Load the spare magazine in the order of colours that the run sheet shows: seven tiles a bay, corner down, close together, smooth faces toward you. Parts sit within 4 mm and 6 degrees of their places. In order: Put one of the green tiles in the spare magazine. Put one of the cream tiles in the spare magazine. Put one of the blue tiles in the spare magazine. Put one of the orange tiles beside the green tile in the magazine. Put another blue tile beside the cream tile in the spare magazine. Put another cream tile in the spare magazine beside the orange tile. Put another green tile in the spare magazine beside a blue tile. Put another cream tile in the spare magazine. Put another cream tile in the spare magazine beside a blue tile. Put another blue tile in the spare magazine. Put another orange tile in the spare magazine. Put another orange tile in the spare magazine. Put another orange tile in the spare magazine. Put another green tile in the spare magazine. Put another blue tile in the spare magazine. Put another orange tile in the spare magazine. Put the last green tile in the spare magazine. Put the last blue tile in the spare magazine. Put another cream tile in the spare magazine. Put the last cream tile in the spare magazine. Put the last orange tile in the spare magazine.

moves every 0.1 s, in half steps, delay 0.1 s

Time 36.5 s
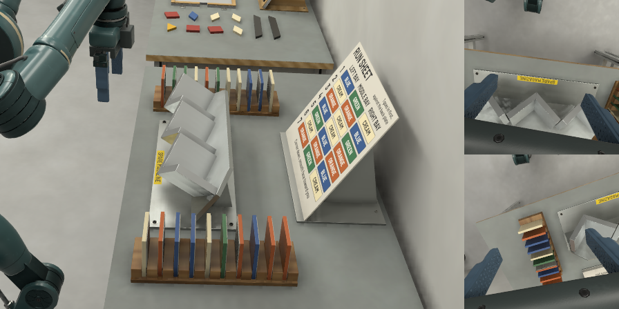C533 R451647533499600500507500600110e423626473 L439670609500600500507500600110e389609664

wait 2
L502498504500498500500
L503496510500494498500
L505492518498488496500
L506490526496484496500
L508488533496482494500e473508516
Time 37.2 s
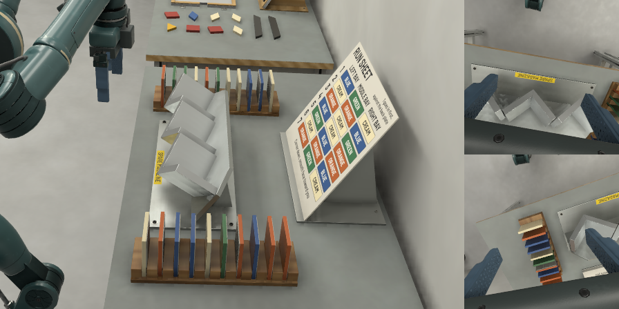C533 R451647533499600500507500600110e423626473 L440669612502600498499502600110e386610667

L509486539496478494500e469506516
L509484543494474494500e465512520
L508484552493470492500e464518525
L506486556491468493500e462524529
L506486560489464493500e460530531
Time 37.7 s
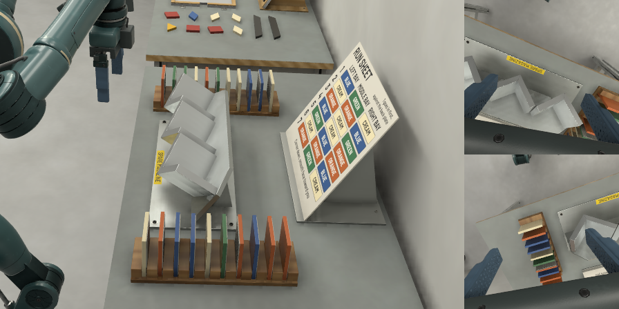C533 R451647533499600500507500600110e423626473 L442665623508600494478507597110e379613671

L504490562486462495500e460536531
L502494564486462495500e460540531
L500498562484462495500e462546531
L500504560482462497500e466552530
L502512556478462500500e474558530
